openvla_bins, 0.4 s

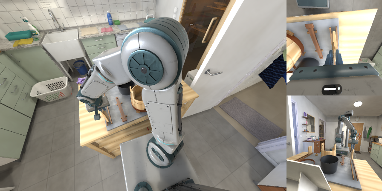R -257 87 605, -11 43 90, -91 32 -27, 9. Base. Head -18 51. Camera 1548, 0 -63 -78

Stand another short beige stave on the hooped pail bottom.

146 110 116 128 135 137 0 128 128 128 128 128
